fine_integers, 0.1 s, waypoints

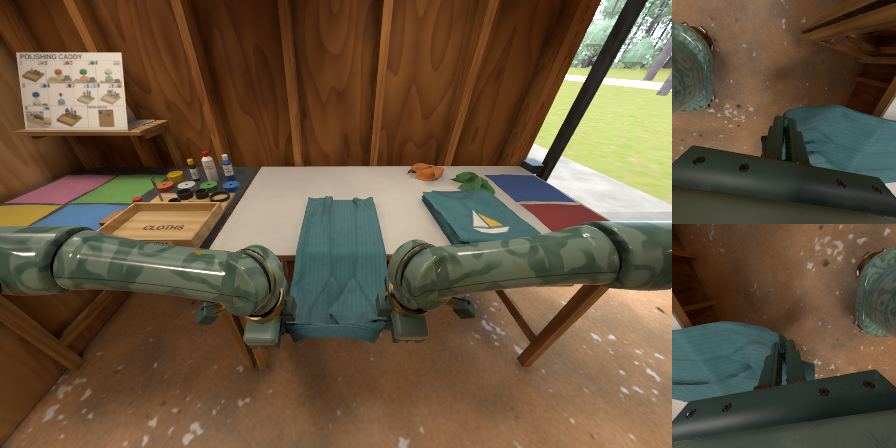R 458 -115 880, 27 1 -96, -96 0 -27, 7. L 450 112 876, 26 -2 -96, 96 0 26, 6. Base. Head 0 35. Camera 182 0 1317, 81 0 -58, 0 -100 0
45763,-11461,88006,-20761,20693,-2727,738,45048,11246,87611,20697,20754,2610,613,0,0,0,-7,6193

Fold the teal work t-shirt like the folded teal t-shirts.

45925,-11470,87869,-20820,20728,-2667,756,45165,11251,87547,20748,20805,2530,498,104,1,0,-74,6220
